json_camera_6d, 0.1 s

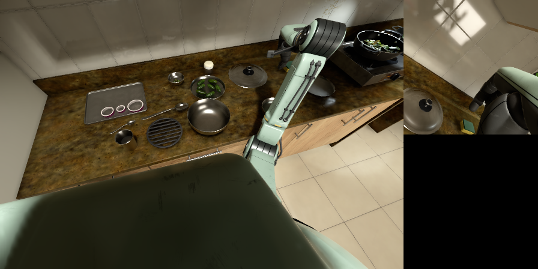R 307 -303 612, 18 18 97, 6 -98 17, 33, tips 19 20 149, 20 92 150, 8 52 89, -13 49 80. Base. Head 76 58. Camera 1526, 0 -53 -85
{"arm": {"position": [0.307, -0.303, 0.612], "rotation": [-0.981, -0.027, 0.192, 0.060, -0.984, 0.170], "gripper": 0.033, "thumb": [0.019, 0.020, 0.149], "index": [0.020, 0.092, 0.150], "middle": [0.008, 0.052, 0.089], "ring": [-0.013, 0.049, 0.080]}, "base": [0.000, 0.000, 0.000], "head": [1.328, 1.012]}

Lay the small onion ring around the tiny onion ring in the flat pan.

{"arm": {"position": [0.308, -0.303, 0.612], "rotation": [-0.981, -0.027, 0.191, 0.061, -0.983, 0.171], "gripper": 0.033, "thumb": [0.019, 0.020, 0.149], "index": [0.019, 0.092, 0.150], "middle": [0.008, 0.052, 0.089], "ring": [-0.013, 0.048, 0.079]}, "base": [-0.021, 0.000, -0.003], "head": [1.328, 1.011]}
